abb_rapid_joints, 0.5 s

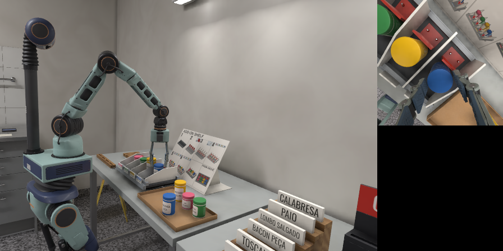R joints 59 29 33 112 -21 45 -62, 407 -235 978, 0 0 -100, 75 -66 0, 59. Torso joints 406. Base. Camera -477 -1231 1382, 74 66 -14, 67 -74 5
MoveAbsJ [59.1,28.6,33.1,112.5,-21.4,45.1,-62.3], vmax, fine, tool0;
g_MoveTo 58.9;
Set_torso [406.0];
Set_base [0.0,0.0,0.0];

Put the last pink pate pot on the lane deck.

MoveAbsJ [63.7,25.0,34.7,109.4,-17.8,51.0,-68.3], vmax, fine, tool0;
g_MoveTo 73.9;
Set_base [0.0,-0.3,0.0];
